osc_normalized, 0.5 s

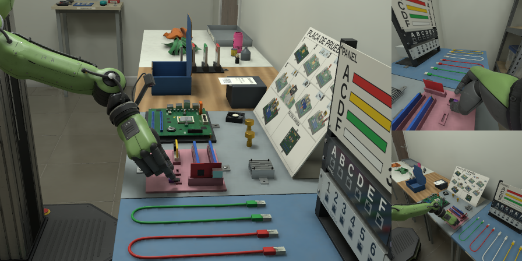R 425 -564 837, 57 2 -82, 4 -100 0, 11, tips 15 29 124, 15 66 126, 6 43 74, -10 40 66. Base. Camera 406 -1378 1273, 8 92 -39, 100 -8 2

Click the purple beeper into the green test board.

[0.000, -0.004, -0.064, 0.000, 0.000, 0.000, 0.77, 0.000, 0.000, 0.000, 0.000, 0.000, 0.000, 0.000, 0.000, 0.000, 0.000, 0.000, 0.000, 0.000, 0.000, 0.000]
